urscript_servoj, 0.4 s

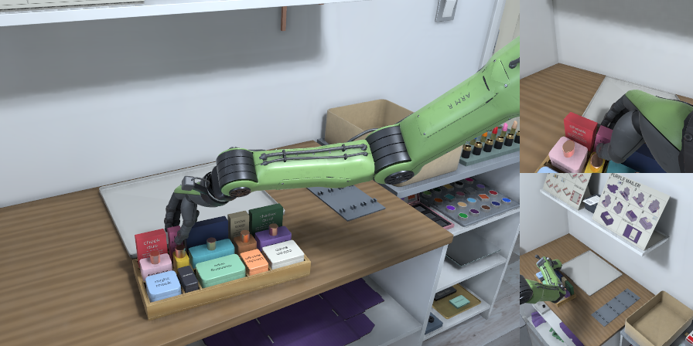R joints 16 38 72 -66 92, 540 -553 94, 38 -1 -92, 3 -100 2, 27, tips 14 26 124, 22 68 126, 4 68 126, -10 41 66. Torso joints 789. Base. Camera 717 225 662, -37 -80 -48, -91 41 2
servoj([0.2799, 0.6578, 1.2588, -1.1457, 1.6114])
rq_move(184)
set_thumb([0.014, 0.026, 0.124])
set_index([0.022, 0.068, 0.126])
set_middle([0.004, 0.068, 0.126])
set_ring([-0.010, 0.041, 0.066])
set_torso([0.789])
set_base([0.000, 0.000, 0.0000])

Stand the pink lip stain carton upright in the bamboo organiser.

servoj([0.2815, 0.6562, 1.2523, -1.1403, 1.6102])
rq_move(183)
set_thumb([0.014, 0.025, 0.124])
set_middle([0.004, 0.069, 0.125])
set_torso([0.821])
set_base([0.000, 0.000, 0.0003])
